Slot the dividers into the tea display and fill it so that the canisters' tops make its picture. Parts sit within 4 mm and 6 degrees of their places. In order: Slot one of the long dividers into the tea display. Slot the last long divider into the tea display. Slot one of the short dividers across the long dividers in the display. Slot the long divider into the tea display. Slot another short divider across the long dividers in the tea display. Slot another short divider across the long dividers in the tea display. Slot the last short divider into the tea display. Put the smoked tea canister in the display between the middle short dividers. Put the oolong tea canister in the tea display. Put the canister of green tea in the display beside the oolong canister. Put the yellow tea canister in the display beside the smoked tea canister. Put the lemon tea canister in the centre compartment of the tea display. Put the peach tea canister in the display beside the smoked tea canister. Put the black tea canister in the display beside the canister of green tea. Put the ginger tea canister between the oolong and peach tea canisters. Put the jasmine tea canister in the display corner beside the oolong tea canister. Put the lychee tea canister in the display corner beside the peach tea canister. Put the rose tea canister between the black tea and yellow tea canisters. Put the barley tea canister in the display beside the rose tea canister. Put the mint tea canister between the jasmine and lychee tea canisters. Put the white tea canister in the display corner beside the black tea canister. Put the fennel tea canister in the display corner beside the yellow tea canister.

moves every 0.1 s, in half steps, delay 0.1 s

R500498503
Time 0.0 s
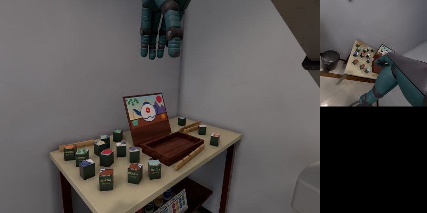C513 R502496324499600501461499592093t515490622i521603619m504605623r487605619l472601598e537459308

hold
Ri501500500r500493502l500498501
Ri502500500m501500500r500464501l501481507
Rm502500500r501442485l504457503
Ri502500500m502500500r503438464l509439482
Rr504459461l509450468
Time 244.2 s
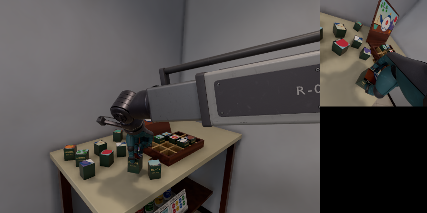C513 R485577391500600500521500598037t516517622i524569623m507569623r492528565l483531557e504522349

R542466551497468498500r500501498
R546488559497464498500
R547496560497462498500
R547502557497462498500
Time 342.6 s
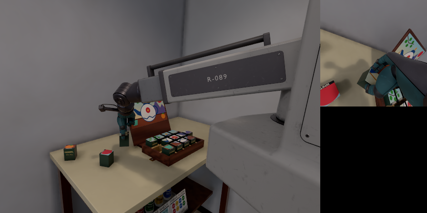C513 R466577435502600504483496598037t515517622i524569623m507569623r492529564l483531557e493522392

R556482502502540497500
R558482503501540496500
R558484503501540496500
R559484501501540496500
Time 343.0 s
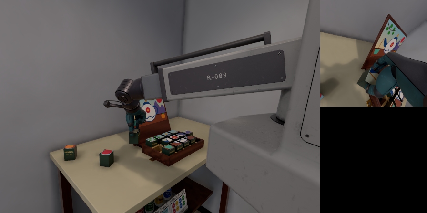C513 R478573434506600505512494599037t515517622i524569623m507569623r492529564l483531557e496519391

R559486501501540496500
R558486503501542496500
R556488502499542494500
R558490503499542494500
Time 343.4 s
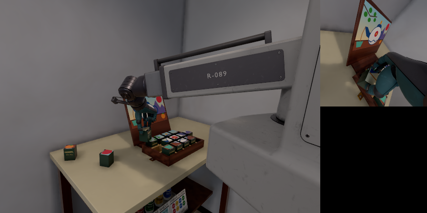C513 R490570435509600504540493591037t515517622i524569623m507569623r492529564l483531557e498517392

R558494503499540494500
R550506503501534496500
R539518501500528497500
R523534502500518497500
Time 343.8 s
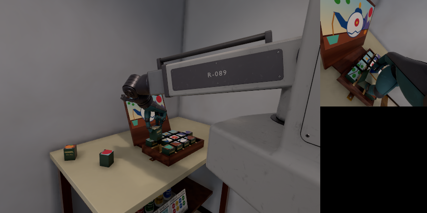C513 R501569435512599501563491577037t515517622i524569623m507569623r492529564l483531557e500517395

R508540503
R502534501498500499500
R502518501
R502508501
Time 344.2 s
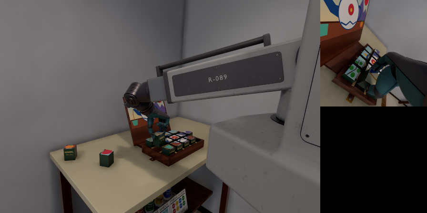C513 R504576435513599500569491572037t515517622i524569623m507569623r492529564l483531557e500523397

R500504503t502511498
R500502503
hold
hold
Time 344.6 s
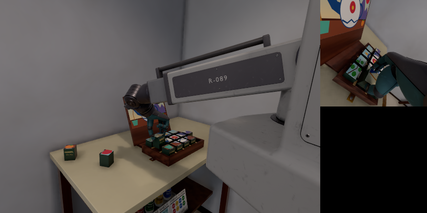C513 R504577435513599500569491572037t516517622i524570623m507569623r492529564l483531557e500524397

R502500501
R502504501498500499500
R504508501496500499500
R503510502
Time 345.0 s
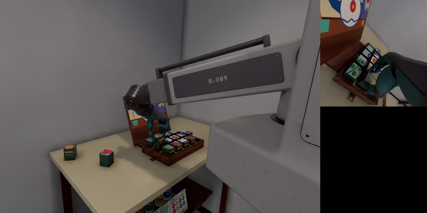C513 R504578434514599499569491572037t517517622i524570623m507569623r492529564l483531557e500524397

R503510502t499511498m499493498
R500508503
R499504502
R499506502
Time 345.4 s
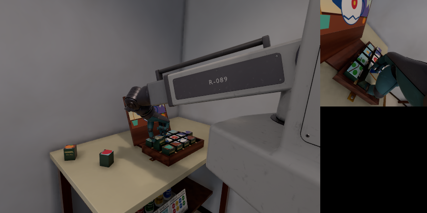C513 R504580434513599498569492572037t516517622i524570623m506569623r492529564l483531557e500526398

R499508502
R503510502500498503500
R508510503500498507500
R509510502500500510500
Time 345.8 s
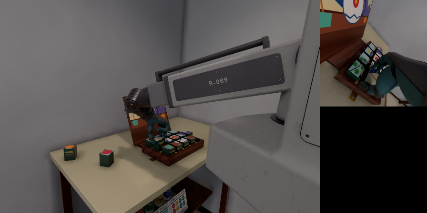C513 R504582434512599499568493573037t515517622i524570623m506569623r492529564l483531557e500527398

R507508500500502510500
R507510500500500510500
R506510502500500510500
R506510502499500512500
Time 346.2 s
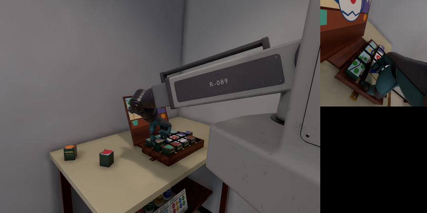C513 R505584434505600499569498572037t515517622i524570623m506569623r492529564l483531557e504527397

R503510502
R503512502
R502510504
R500498503
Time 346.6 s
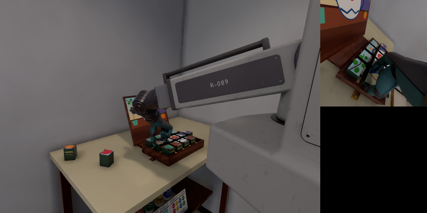C513 R506586434501600498569500572037t515516622i524569623m506567622r492529564l483531557e507528397

Rt501512498i500497500m500496499
hold
hold
hold
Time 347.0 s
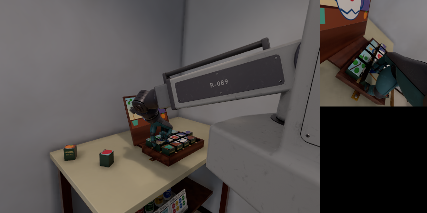C513 R506585434501600498569500572037t515516622i524569623m506568623r492529564l483531557e507528397

hold
R503502502t501510498i499497499
Rt500504500i500499500m500498500
Rt500499500i500501500m500501500r500500499
Rr500499500
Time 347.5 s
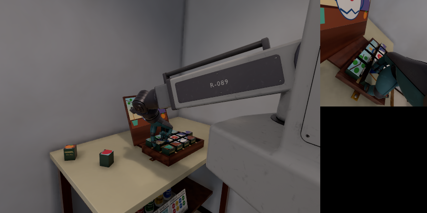C513 R506586434501600498569500572038t515515622i524569623m506568623r492529564l483531557e507528397

Ri500501500m500502500r499500500
Rt500500499i500502500m500503500r500501500
R500500503t500498500i500504500m500505501r500501500
Rt500495500i500510500m500512501r500500503l500500502
